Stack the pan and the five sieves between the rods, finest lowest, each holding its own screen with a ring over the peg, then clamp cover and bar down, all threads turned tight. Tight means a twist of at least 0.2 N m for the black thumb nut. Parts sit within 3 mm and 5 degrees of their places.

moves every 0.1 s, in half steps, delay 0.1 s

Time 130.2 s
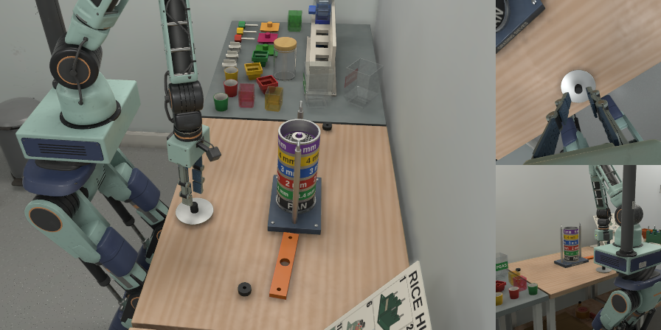C539 R462719485496600501455500411039e451569518

hold
R500498502
R500502500
R500518500
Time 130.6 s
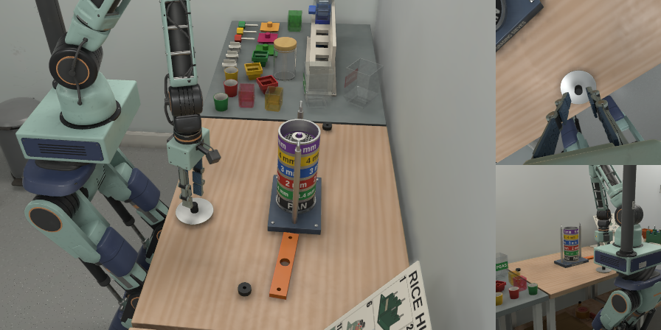C539 R462720486496600501455500411039e452569517

R500534500
R500536500
R500530500
R500516500
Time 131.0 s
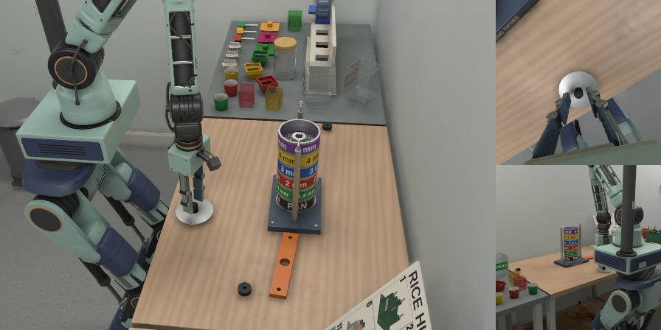C539 R461726486496600501455500411039e456573512

hold
hold
R502498500500500498461
hold
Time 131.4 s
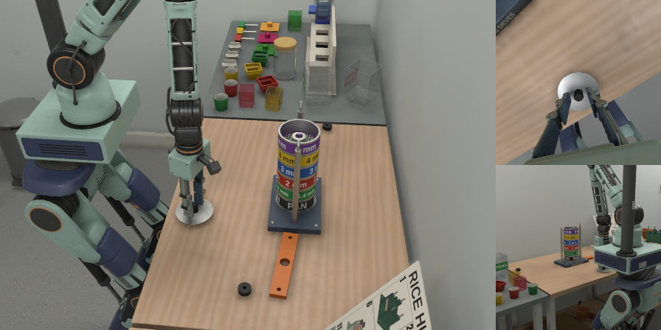C539 R461728486496600501455500411039e457574510

hold
hold
hold
hold
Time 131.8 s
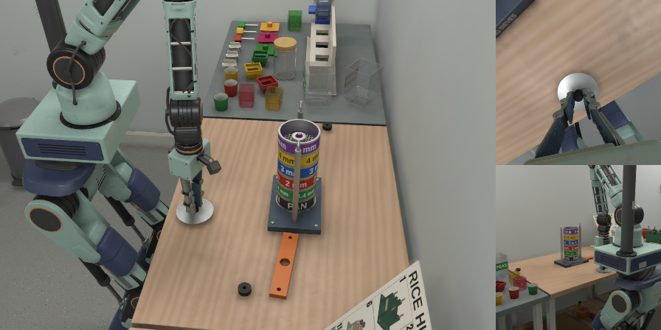C539 R462728486497600502455500411020e457574509

hold
hold
R500478500498498500500
R500450500498496500500
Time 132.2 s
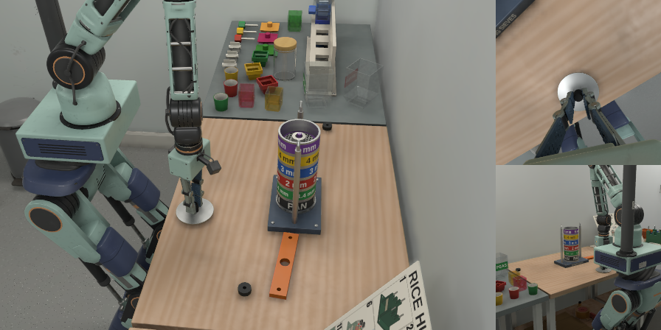C539 R462727485497600501455500411019e457574509

R500424502500494500500
R502408500502494502500
R508398501500492502500e416454560
R516400502500490502500e414458545
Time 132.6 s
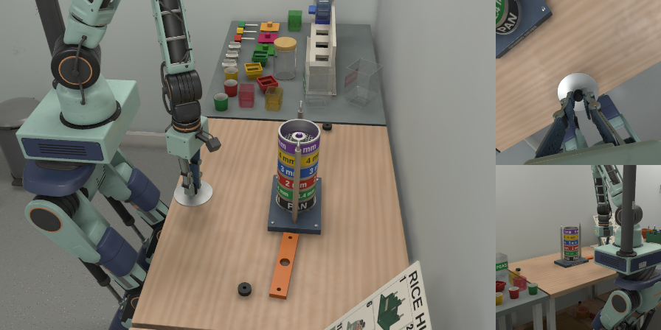C539 R462709485498600501459500409019e444564521

R528404504500492502500
R540406502500492502500
R554412502500490502500
R566418504500490500500
